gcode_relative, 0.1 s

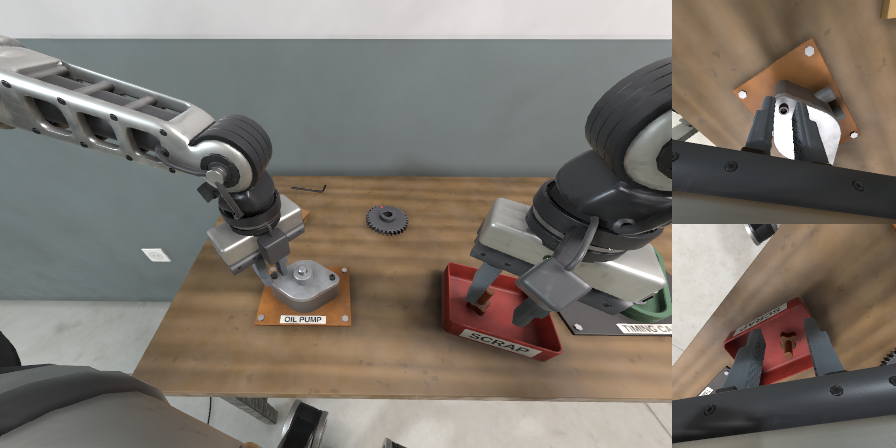R 306 -114 951, 0 0 -100, 26 96 0, 40. L 291 192 889, 0 0 -100, 88 -47 0, 19. Base. Head 19 44. Camera 118 26 1210, 68 23 -70, 32 -95 0

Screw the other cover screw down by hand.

T2 G91 G1 X0.0 Y0.0 Z0.0 A0.0 B0.0 C0.4 S0.0
